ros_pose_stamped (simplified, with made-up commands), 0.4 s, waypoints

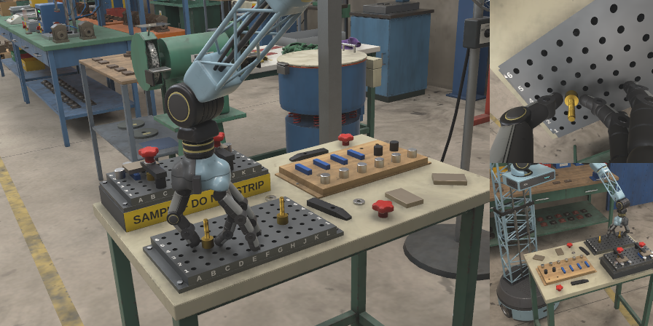R 674 467 47, 0 0 -100, -81 -58 0, 28, tips 0 -27 176, 30 97 176, 0 24 178, -30 97 175. Camera -29 1169 570, 60 -72 -35, -78 -63 -6
pose: {position: {x: 0.6744, y: 0.4670, z: 0.0475}, orientation: {x: -0.890, y: 0.456, z: 0.001, w: 0.001}}
gripper: {position: 0.0279}
thumb: {thumb_x: 0.0000, thumb_y: -0.0268, thumb_z: 0.1756}
index: {index_x: 0.0303, index_y: 0.0967, index_z: 0.1758}
middle: {middle_x: 0.0000, middle_y: 0.0244, middle_z: 0.1779}
ring: {ring_x: -0.0303, ring_y: 0.0967, ring_z: 0.1753}

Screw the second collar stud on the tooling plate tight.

pose: {position: {x: 0.6749, y: 0.4662, z: 0.0477}, orientation: {x: -0.989, y: 0.147, z: 0.001, w: 0.001}}
gripper: {position: 0.0301}
thumb: {thumb_x: 0.0000, thumb_y: -0.0273, thumb_z: 0.1756}
index: {index_x: 0.0303, index_y: 0.1206, index_z: 0.1607}
middle: {middle_x: 0.0000, middle_y: 0.0256, middle_z: 0.1779}
ring: {ring_x: -0.0303, ring_y: 0.1239, ring_z: 0.1582}
